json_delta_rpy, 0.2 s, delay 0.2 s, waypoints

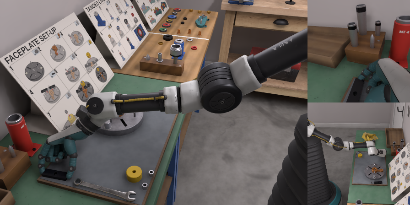R 685 -293 26, 26 61 -74, 92 -40 0, 44, tips 17 6 124, 15 85 125, 6 43 72, -10 40 63, -21 39 57. Base. Camera 520 268 633, -15 -80 -58, -98 19 0

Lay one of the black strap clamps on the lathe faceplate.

{"arm": {"position": {"x": -4.6, "y": -4.9, "z": 34.3}, "rotation": {"roll": -0.2, "pitch": 0.0, "yaw": -0.1}, "grip": 0.30, "thumb": {"thumb_x": 0.0, "thumb_y": 19.5, "thumb_z": -1.0}, "index": {"index_x": 1.5, "index_y": -15.2, "index_z": -1.1}, "middle": {"middle_x": 0.0, "middle_y": 0.1, "middle_z": -4.9}, "ring": {"ring_x": 0.1, "ring_y": 0.0, "ring_z": -4.6}, "little": {"little_x": 0.2, "little_y": 0.5, "little_z": -3.1}}, "base": {"forward": 0.4, "left": -0.3, "turn_left": 0.0}}
